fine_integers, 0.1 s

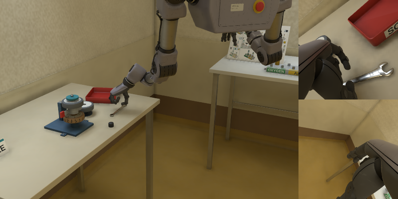R 522 -339 325, 0 0 -100, 100 0 0, 96, tips 15 -12 123, 26 105 124, 5 106 125, -16 106 122, -40 102 103. L 521 312 30, 0 0 -100, -49 -87 0, 12, tips 16 -27 109, 23 -66 110, 5 -43 74, -11 -40 66, -27 -38 59. Base. Camera -1124 726 737, 88 -31 -37, -34 -94 0
52204,-33894,32469,22204,22219,-9,9600,1502,-1204,12307,2592,10542,12444,500,10633,12532,-1610,10618,12174,-3972,10202,10319,52116,31182,3005,-30380,7970,-18,1238,1550,-2723,10861,2260,-6579,10963,500,-4343,7435,-1133,-4037,6589,-2704,-3759,5936,0,0,0

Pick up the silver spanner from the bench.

52209,-33891,32471,22205,22219,-8,9600,1499,-1201,12307,2592,10539,12445,500,10631,12533,-1610,10615,12175,-3972,10200,10320,52130,31289,1887,-30432,7771,-17,1231,1550,-2663,10881,2283,-6590,10944,500,-4395,7396,-1141,-4046,6577,-2733,-3770,5952,-13,8,-1
